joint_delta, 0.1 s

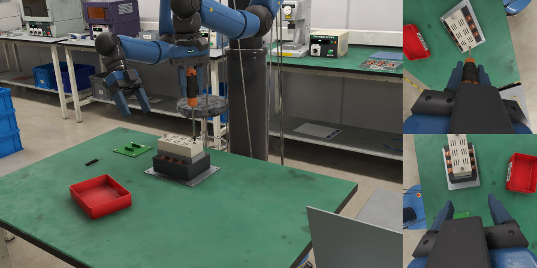R joints 19 5 103 32 -96 -82, 515 -235 163, 32 46 -83, 92 -37 15, 76. L joints -27 40 72 -1 -111 -125, 593 -36 250, 2 1 -100, -48 88 1, 31. Torso joints 830. Base. Camera 1668 281 560, -90 -25 -36, -24 97 -5

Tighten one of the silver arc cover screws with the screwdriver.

L499504494499496771469 B500500500
